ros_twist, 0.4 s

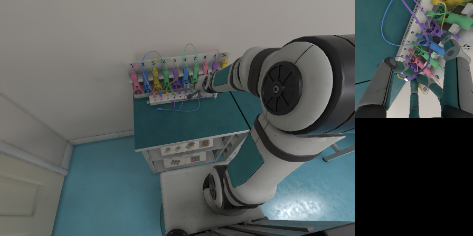R 574 -59 188, 68 -8 -73, 62 -45 64, 11, tips 0 -13 132, 89 -29 145, 8 11 132, -7 12 132, -89 -29 145. Base. Head -10 56. Camera 12 174 756, 55 -10 -83, -17 -99 0

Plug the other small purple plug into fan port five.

twist: {linear: {x: 0.045, y: 0.068, z: 0.024}, angular: {x: 0.40, y: -0.41, z: -0.23}}
gripper: {position: 0.000}
thumb: {thumb_x: 0.000, thumb_y: 0.000, thumb_z: 0.000}
index: {index_x: 0.000, index_y: 0.000, index_z: 0.000}
middle: {middle_x: 0.000, middle_y: 0.000, middle_z: 0.000}
ring: {ring_x: -0.002, ring_y: -0.003, ring_z: -0.002}
little: {little_x: 0.000, little_y: 0.000, little_z: 0.000}
cmd_vel: {linear: {x: 0.000, y: 0.000}, angular: {z: 0.000}}
head: {pan: 0.00, tilt: 0.00}
